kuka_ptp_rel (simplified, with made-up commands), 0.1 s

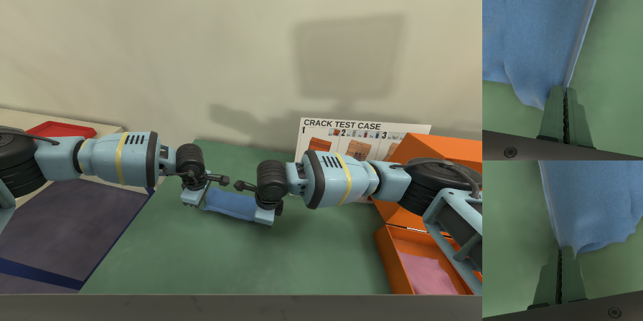R joints 94 26 -94 113 75 -85 11, 386 -68 53, 1 1 -100, 97 -24 1, 2. L joints 108 32 -109 105 -95 72 150, 444 134 53, 0 1 -100, -97 25 0, 2. Torso joints 475. Base. Head 0 44. Camera 148 0 549, 72 0 -70, 0 -100 0

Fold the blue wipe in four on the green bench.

R: PTP_REL {A1 -0.61, A2 -0.26, A3 -0.46, A4 1.09, A5 -0.90, A6 0.00, A7 1.47}
R: GRIP(2.5)
L: PTP_REL {A1 -0.35, A2 0.71, A3 -0.66, A4 1.62, A5 -1.16, A6 -0.52, A7 1.20}
L: GRIP(1.2)
